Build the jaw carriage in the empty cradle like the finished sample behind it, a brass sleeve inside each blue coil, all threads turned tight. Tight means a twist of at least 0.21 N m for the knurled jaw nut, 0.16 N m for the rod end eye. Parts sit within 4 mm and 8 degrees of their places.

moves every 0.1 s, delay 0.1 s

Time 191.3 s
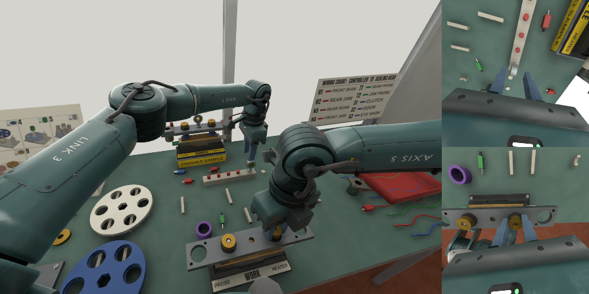C536 R530591297500600498600500510027e602522283 L526594366500600500478500597035e466531322

R500500500500561499500
R500500500500560499500e497490499
R500500500500560499500
R500500500500560499500
R500500500500560499500
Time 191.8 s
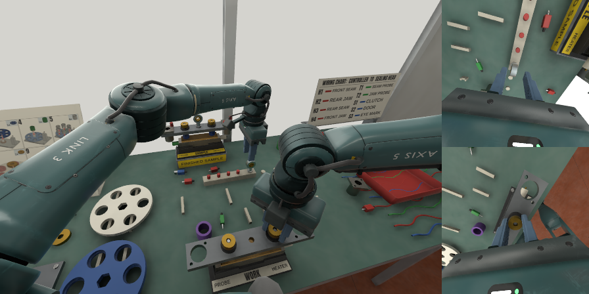C536 R530591297500600499562499422027e602518283 L526594366500600500478500597035e466531322

R500500500500552499510
R500500500500511499500
R500500500500467499500e500502501
R500500500499445500500
R500500500499441500500
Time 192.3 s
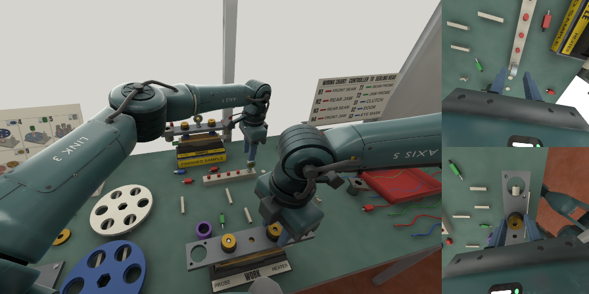C536 R530590297500600498572499431037e601517283 L526594366500600500478500597035e466531322

R500500500500439500500
R500500500500439500500e502505501
R500500500500439501500
R500500500500440501500
R500500500500440500500
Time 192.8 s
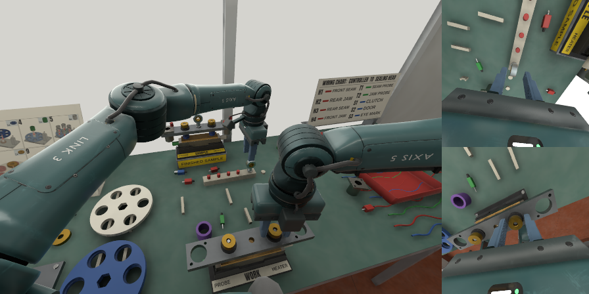C536 R530591297500600499597500523037e602522283 L526594366500600500478500597035e466531322

R500500500500440500500e500505501
R500500500500440500500
R501500500500440500500
R500500500499440500500
R500500500499440500500e500504501
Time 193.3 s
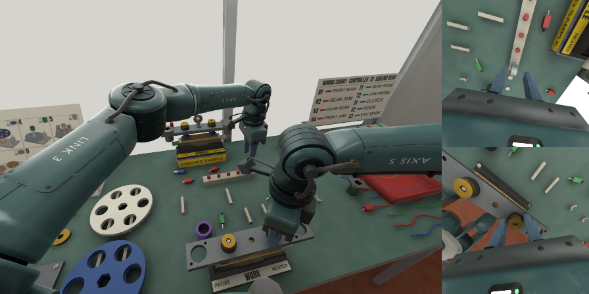C536 R530591297501600499524501597037e603525284 L526594366500600500478500597035e466531322

R500500500500439500500
R500500500500439501500
R500500500499440501500
R500500500500440500500e501502500
R500501500500439500500
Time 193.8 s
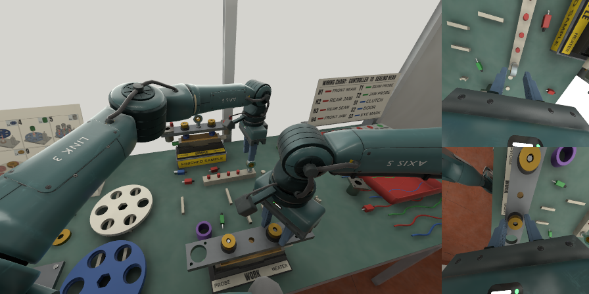C536 R530591297500600499417501556037e603528284 L526594366500600500478500597035e466531322

R500500500500440500500
R500500500499440500500
R500500500500439500500e501502500
R500500500500439501500
R500500500500440500500
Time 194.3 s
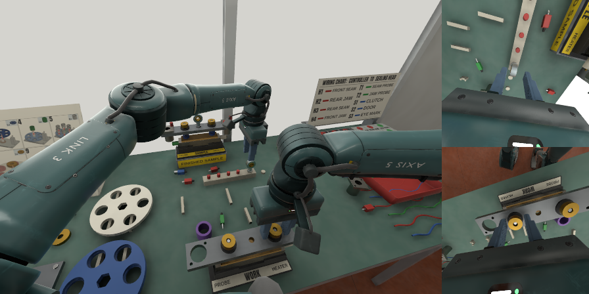C536 R530590297500600499413500451037e604530284 L526594366500600500478500597035e466531322

R500500500500440500500
R500500500499448500463
R500500500500488500500
R500500500500533500500e498495500
R500500500500556500500
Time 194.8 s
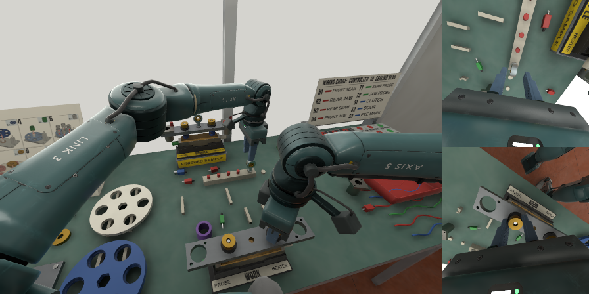C536 R530590297500600499432499427027e603531285 L526594366500600500478500597035e466531322

R500500500500560500500
R500500500500560499500
R500500500500560499500e499494500
R500500500500561499500
R500500500500561499500
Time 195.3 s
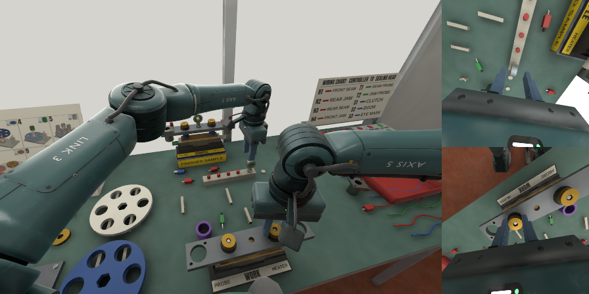C536 R530590297500600498404501528027e603529284 L526594366500600500478500597035e466531322

R500500500500561499500
R500500500500560499500e499493500
R500500500500560499500
R500500500500560499500
R500500500500560499500
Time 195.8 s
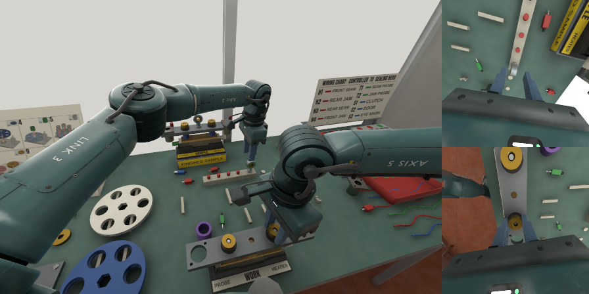C536 R530591297500600499482501598027e603527284 L526594366500600500478500597035e466531322

R500500500500561499500e497492500
R500500500500561499500
R500500500500561500500
R500500500501560500500
R500500500500560499500e499491499
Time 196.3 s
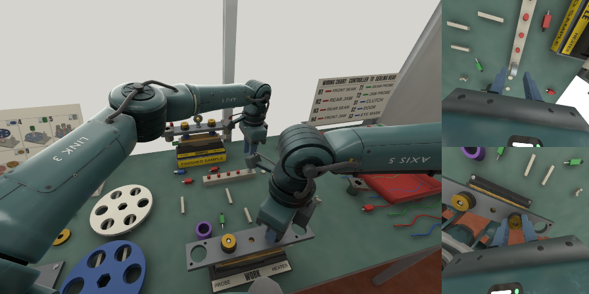C536 R530591297500600499580501560027e603524284 L526594366500600500478500597035e466531322

R500500500500560499500
R500500500500560499500
R500500500500560499500
R500500500500560499500
R500500500500560499500
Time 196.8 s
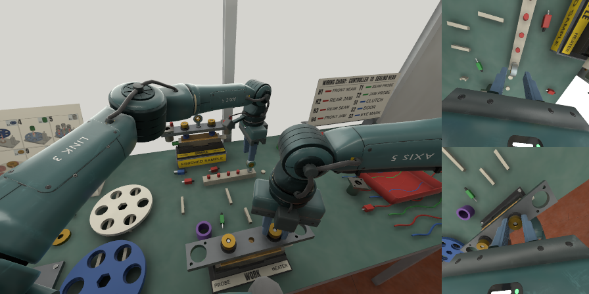C536 R530591297500600499585500447027e602520283 L526594366500600500478500597035e466531322

R500500500500561499500e496489499
R500500500500561499500
R500500500500557499500
R500500500500536499500
hold
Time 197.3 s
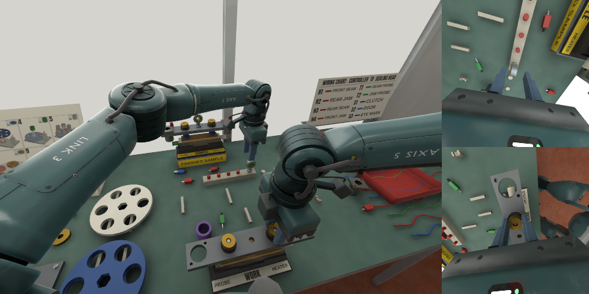C536 R530591297500600499514499401027e601516282 L526594366500600500478500597035e466531322

hold
hold
R500500500499476500510
R500500500499451500500
R500500500500440500500e502507501
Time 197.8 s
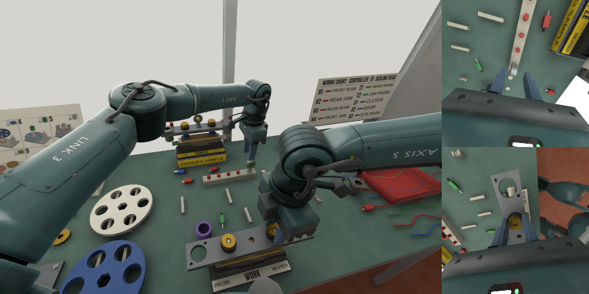C536 R530591297500600498546498411037e601518283 L526594366500600500478500597035e466531322

R500500500500440500500
R500500499500439500500
R500500500499440500500
R500500500499440501500e500505501
R500500500500440501500
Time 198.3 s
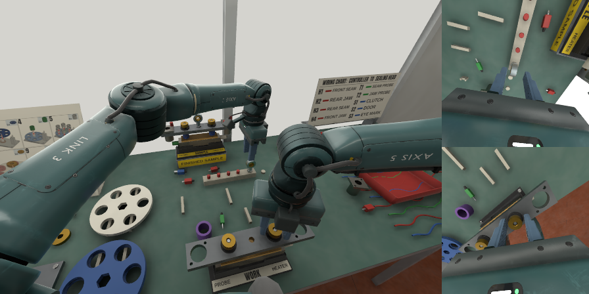C536 R530591297500600498599500512037e602521283 L526594366500600500478500597035e466531321

R500500500500440500500
R500501500500440500500
R500500500500440501500
R501500500500439501500e502503499
R500500500500439500500
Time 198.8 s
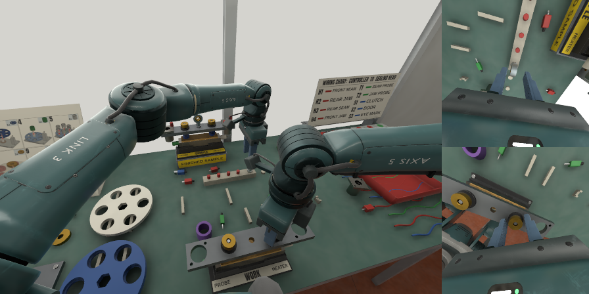C536 R530591297500600499544501590037e603525284 L526594366500600500478500597035e466531322

R500500500500440500500
R500500500500440500500
R500500500500440500500
R500500500499439500500e500504501
R500500500499439500500
